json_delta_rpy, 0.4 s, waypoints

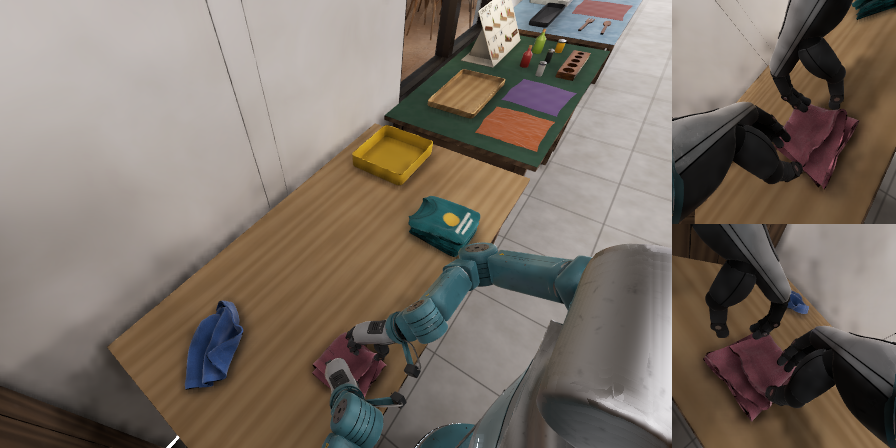R 430 12 887, 0 9 -100, 96 29 3, 36, tips 15 22 124, 21 72 125, 4 72 125. L 428 101 886, 0 -8 -100, -91 40 -3, 35, tips 15 -22 124, 21 -72 125, 4 -72 125. Base. Camera 251 269 1719, 45 -49 -75, -79 -61 -7

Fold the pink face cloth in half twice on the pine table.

{"right": {"position": {"x": -0.7, "y": -0.1, "z": 0.4}, "rotation": {"roll": 0.0, "pitch": -0.1, "yaw": 0.0}, "thumb": {"thumb_x": -0.1, "thumb_y": 0.3, "thumb_z": -0.1}, "index": {"index_x": 0.1, "index_y": 0.7, "index_z": -0.4}, "middle": {"middle_x": 0.0, "middle_y": 0.1, "middle_z": -0.8}}, "left": {"position": {"x": -0.6, "y": -0.2, "z": 0.4}, "rotation": {"roll": 0.0, "pitch": -0.1, "yaw": 0.0}, "thumb": {"thumb_x": -0.1, "thumb_y": -0.1, "thumb_z": 0.0}, "index": {"index_x": 0.0, "index_y": -0.7, "index_z": 0.1}, "middle": {"middle_x": 0.1, "middle_y": -0.8, "middle_z": -0.3}}, "base": {"forward": -42.3, "left": 8.2, "turn_left": -0.1}}
